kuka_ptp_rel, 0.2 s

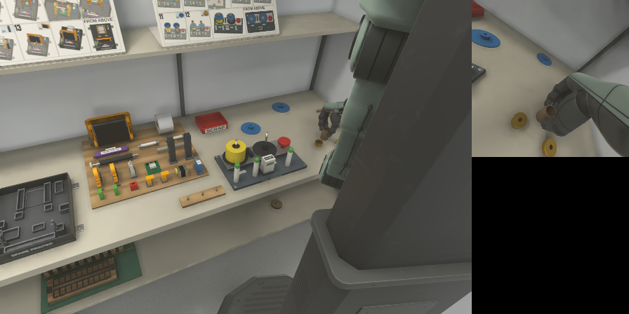R joints 33 15 93 24 -79 -40, 600 -221 47, 1 0 -100, 99 14 1, 25, tips 20 34 149, 31 78 150, 8 78 149, -13 48 74. Torso joints 628. Base. Camera -332 297 747, 74 -11 -67, -10 -99 6

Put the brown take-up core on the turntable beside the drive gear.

PTP_REL {A1 -0.05, A2 -0.11, A3 0.31, A4 -0.04, A5 -0.16, A6 0.13}
GRIP(10.5)
SET_index({index_x -0.1, index_y -1.1, index_z -0.1})
SET_ring({ring_x 0.0, ring_y 1.0, ring_z -2.6})
